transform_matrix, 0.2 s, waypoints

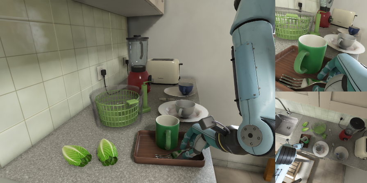R 169 465 25, 3 51 -86, 94 27 19, 6, tips 16 31 124, 16 62 125, 6 43 72, -10 41 64, -21 39 58. Camera -268 469 370, 90 30 -33, 31 -95 -3
matrix: -0.326 0.945 0.031 0.169 0.819 0.266 0.507 0.465 0.471 0.191 -0.861 0.025; gripper: 0.006; thumb: 0.016 0.031 0.124; index: 0.016 0.062 0.125; middle: 0.006 0.043 0.072; ring: -0.010 0.041 0.064; little: -0.021 0.039 0.058

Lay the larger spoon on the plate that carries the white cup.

matrix: -0.326 0.945 0.031 0.169 0.819 0.266 0.508 0.465 0.471 0.191 -0.861 0.025; middle: 0.006 0.043 0.074; ring: -0.010 0.041 0.066; little: -0.021 0.039 0.059
